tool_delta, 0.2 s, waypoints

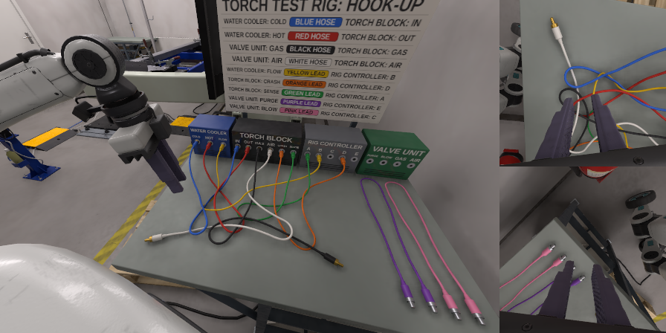R 427 307 -2, -10 98 17, -86 0 -50, 27. L -170 309 304, 20 98 2, -9 0 100, 27. Base. Head 28 41. Camera 488, 0 65 76, 100 0 0

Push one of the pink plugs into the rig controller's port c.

R500500500500500500500 L501500500 B500500563
